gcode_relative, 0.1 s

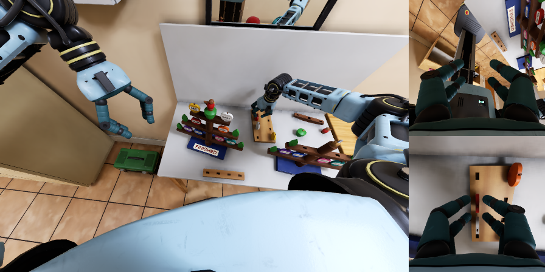R 512 -422 79, 17 -5 -98, -31 -95 0, 19, tips 19 -18 131, 19 18 131, -19 18 131, -19 -18 131. L 343 97 390, -37 -20 -91, 48 -88 0, 43, tips 19 29 131, 19 -30 131, -19 -30 131, -19 29 131. Base. Head -14 60. Camera 119 -17 661, 48 -12 -87, -24 -97 0

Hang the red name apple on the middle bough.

T1 G91 G1 X0.3 Y-0.2 Z-4.4 A0.0 B0.0 C0.0 S19.7
T2 G91 G1 X0.0 Y0.0 Z0.0 A0.0 B0.0 C0.0 S42.9
